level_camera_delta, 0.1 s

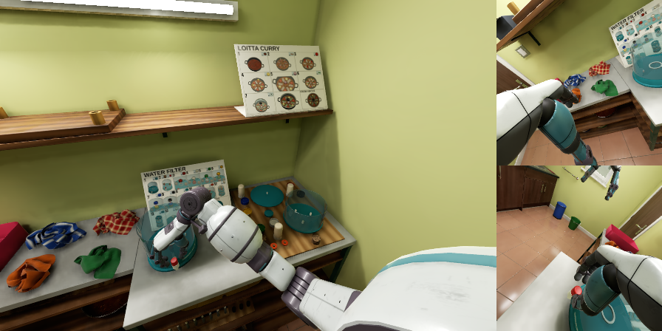R -274 639 399, 0 100 0, -92 0 -39, 34, tips 21 34 153, 34 86 153, 9 91 154. L -588 475 131, 0 100 0, 55 0 -84, 119, tips 21 13 152, 30 -130 154, 6 -130 154. Base. Head -33 31. Camera 761, 0 52 86, 100 0 0

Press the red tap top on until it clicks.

R501491499500500500499t500499500i500498501m500496500 L500500500 B500500500
